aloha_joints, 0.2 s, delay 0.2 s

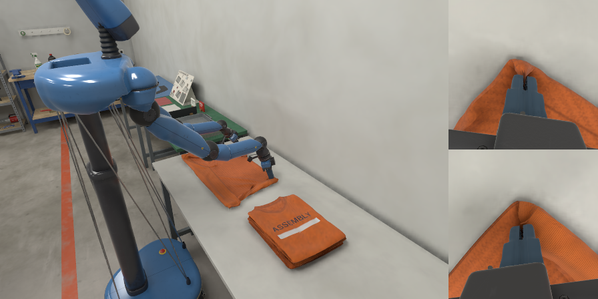R joints -6 39 46 -9 -71 44, 710 -178 32, 27 -12 -96, -58 -81 -6, 2. L joints 4 34 50 1 -48 -1, 756 258 32, 59 3 -81, 5 -100 0, 3. Torso joints 700. Base. Camera -96 -1237 902, 39 80 -46, 88 -46 -5
[0.067, 0.597, 0.865, 0.016, -0.833, -0.020, 0.03, -0.111, 0.688, 0.807, -0.157, -1.236, 0.775, 0.03, 0.700, 0.000, 0.000, 0.000]

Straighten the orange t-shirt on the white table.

[0.066, 0.590, 0.919, 0.014, -0.880, -0.017, 0.04, -0.087, 0.668, 0.891, -0.128, -1.286, 0.447, 0.00, 0.700, 0.000, 0.000, 0.000]
